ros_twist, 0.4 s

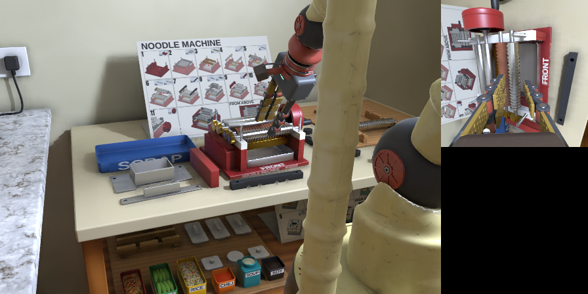R 458 27 124, 55 4 -83, -83 -7 -55, 32. Camera -359 430 432, 87 -30 -38, -32 -95 0

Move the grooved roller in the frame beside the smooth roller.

twist: {linear: {x: 0.014, y: 0.003, z: -0.016}, angular: {x: 0.00, y: 0.00, z: 0.00}}
gripper: {position: 0.032}
